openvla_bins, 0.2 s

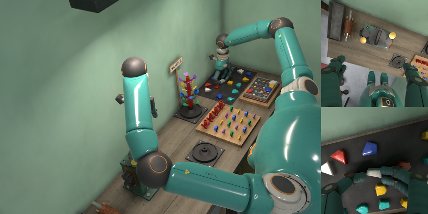R 316 -132 1801, 9 76 65, 70 -51 50, 28, tips 0 -25 130, 12 19 131, -12 22 131. L -44 71 1148, 13 77 63, 34 -63 70, 126, tips 0 75 145, 12 -74 147, -12 -74 147. Base. Camera 1080, -13 -77 -63

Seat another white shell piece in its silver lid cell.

128 128 128 128 128 128 48 128 130 127 128 129 128 128 126 127 128 128 128 128 128 128 255 128 128 128 128 128 128 128 128 128 128 128 128
